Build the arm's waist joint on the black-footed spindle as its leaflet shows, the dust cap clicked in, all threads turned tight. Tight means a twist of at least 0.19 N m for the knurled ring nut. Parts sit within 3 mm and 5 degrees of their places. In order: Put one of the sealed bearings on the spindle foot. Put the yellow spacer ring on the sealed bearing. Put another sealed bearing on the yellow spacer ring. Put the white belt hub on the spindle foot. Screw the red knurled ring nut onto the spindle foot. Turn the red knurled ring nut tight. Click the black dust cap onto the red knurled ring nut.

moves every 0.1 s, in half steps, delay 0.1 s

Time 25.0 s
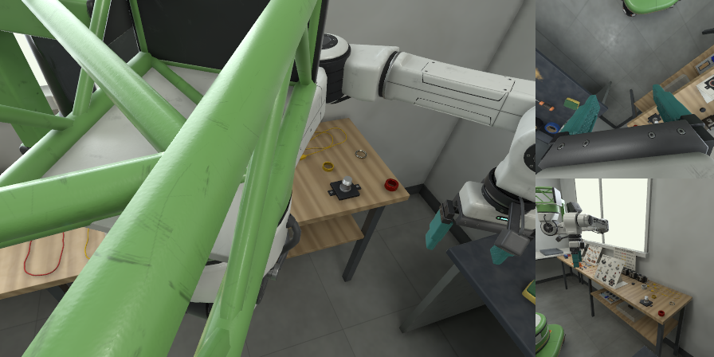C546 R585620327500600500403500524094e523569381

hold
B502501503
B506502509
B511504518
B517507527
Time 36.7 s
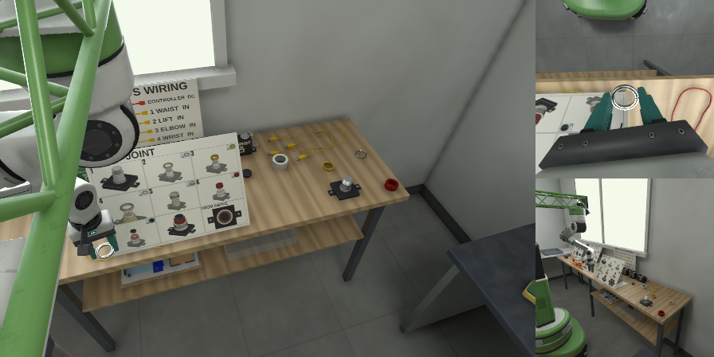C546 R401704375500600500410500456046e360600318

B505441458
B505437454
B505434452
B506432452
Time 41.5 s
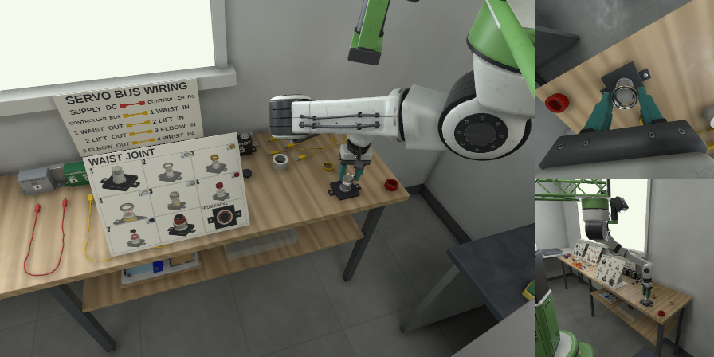C546 R577707451500600499400500497046e516613407

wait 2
R501500501
R503504503
R501512501
R500520500
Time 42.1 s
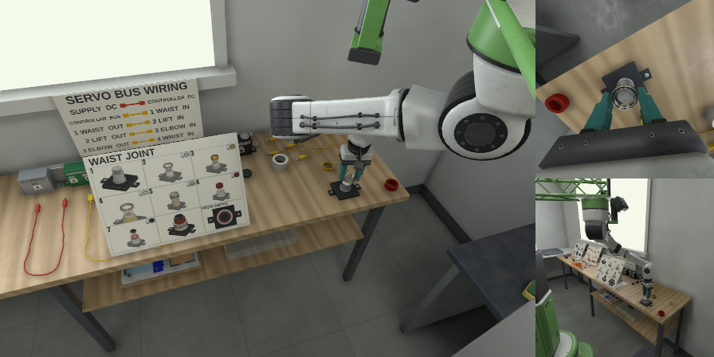C546 R577708451500600499400500497046e517613407

R500526500
R500530500
R500532500
R501534499
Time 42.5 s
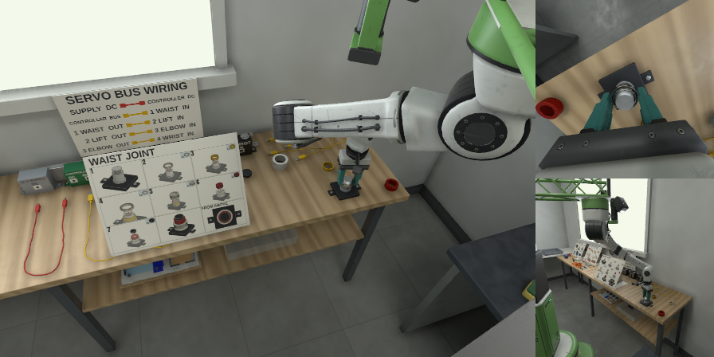C546 R577714452500600499400500497046e518616407

R501526499
R501518499e507504504
R501510499
hold
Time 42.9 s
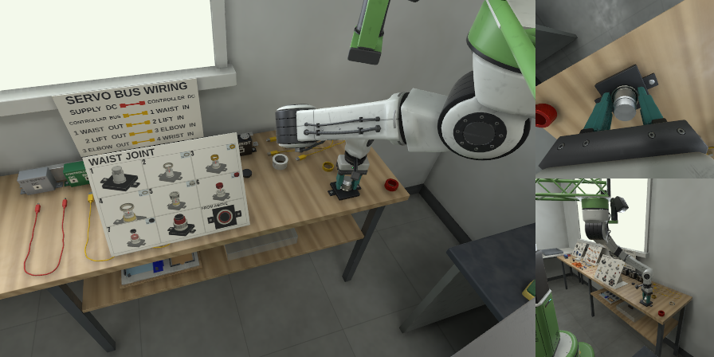C546 R577719452500600499400500497046e521619407

hold
R501502499500500500514
hold
hold
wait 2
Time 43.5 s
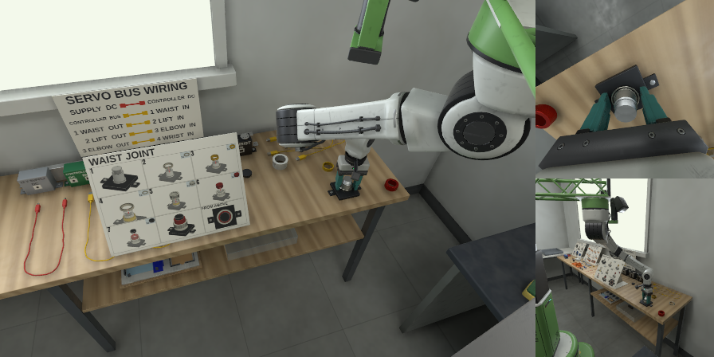C546 R577719451500600499400500497057e521619407

hold
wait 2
R499480499
R500458500
R499442504
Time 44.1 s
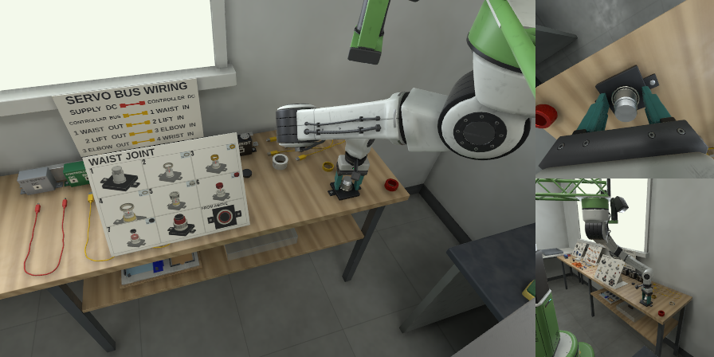C546 R577718451500600499400500497060e520618407

R495440512
R485456535
R475474561
R466490582e517486532
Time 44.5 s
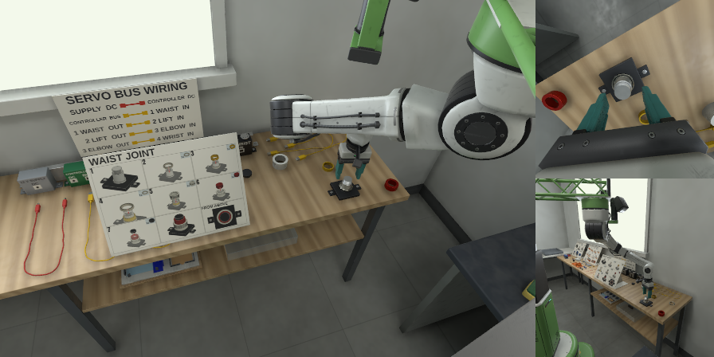C546 R575706455500600500400500497060e517613408

R461498591e523488537
R463516585
R468532571
R480536544
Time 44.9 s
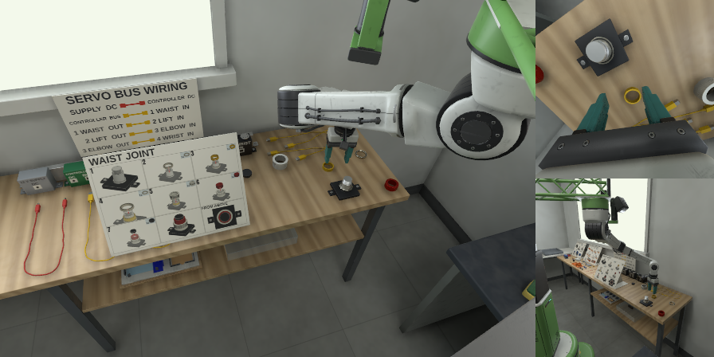C546 R568707473500600499400500497060e522611415

R491530519501502501500
R497516506
hold
hold
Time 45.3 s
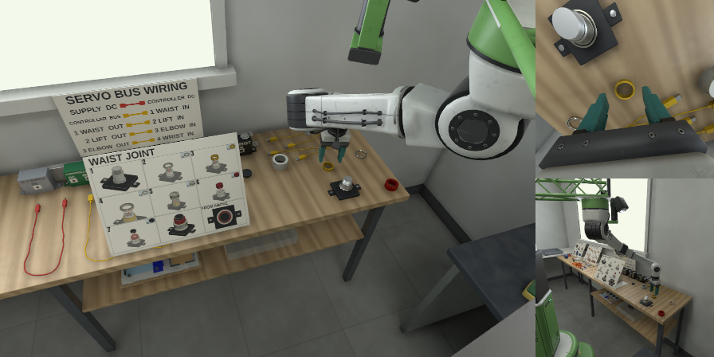C546 R565713479500600499400500498060e527615417

hold
hold
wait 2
R503514503
R503528506
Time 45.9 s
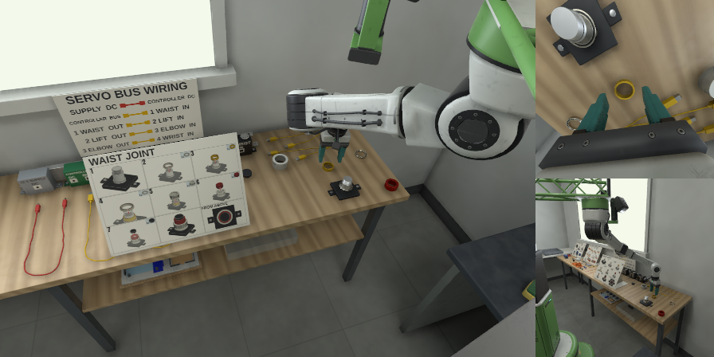C546 R565713479500600500400500498060e527615417

R502538504
R500536503500500500474
R500530500
R500520500
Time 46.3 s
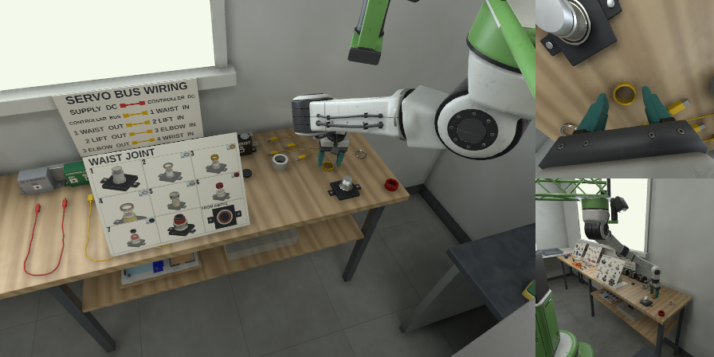C546 R565720480500600499400500498060e531619418

R501512499
R500504500
hold
R500498500500500500460
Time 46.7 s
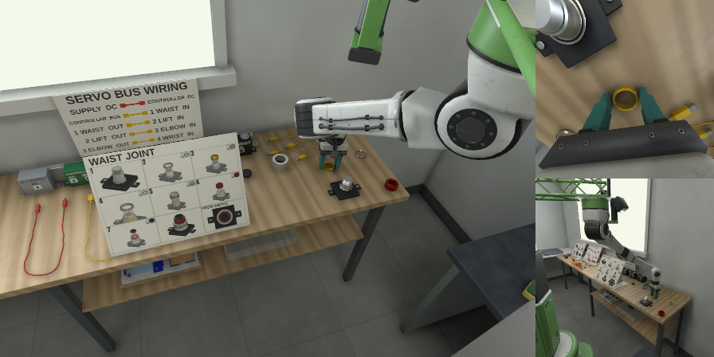C546 R565723480500600499400500498045e533621418

R500498500500500500490
R500498500500500500490
R500498500500500500490
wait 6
R500482500
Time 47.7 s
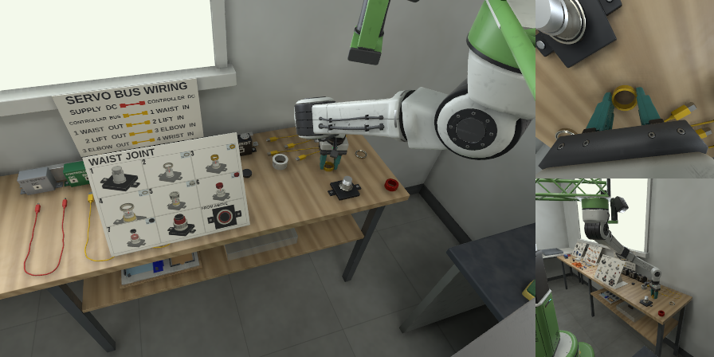C546 R565723480500600499400500498041e533621418

R500462497e479476500
R501446493e469466499
R508440483e464464492
R516440461e459468482
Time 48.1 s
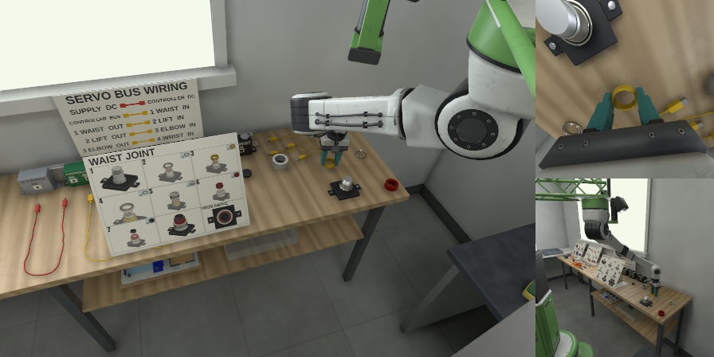C546 R565716479500600500400500498041e529617418

R527444438e455466475
R533458419
R535474413
R535494416
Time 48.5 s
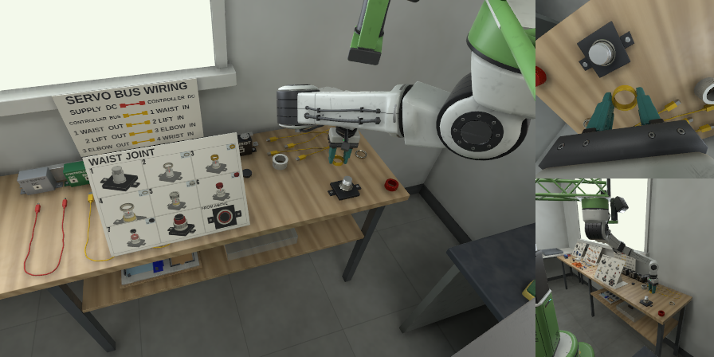C546 R570704467500600500400500498041e520610413

R530508428
R522516449
R513518474
R504512490
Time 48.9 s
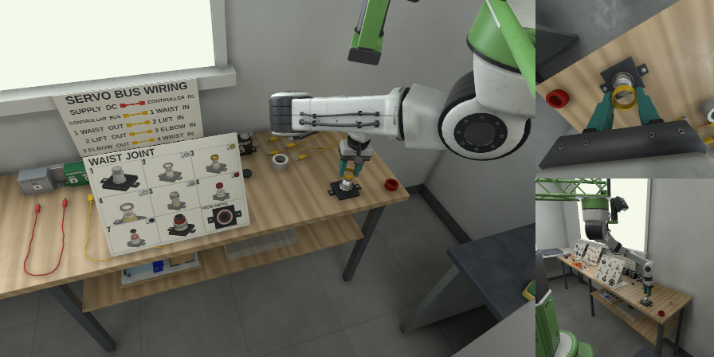C546 R577705452500600500400500498041e516612407

hold
hold
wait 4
R500502500
R499504501
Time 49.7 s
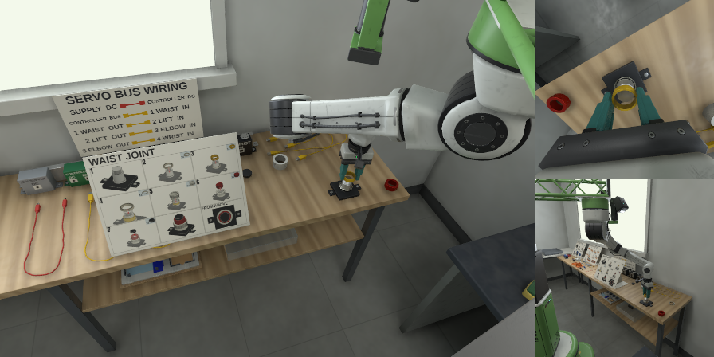C546 R577707451500600499400500498041e517613407

R499514501e503502503
R500526500e507508501
R500534500e510516498
R501536499e510520498
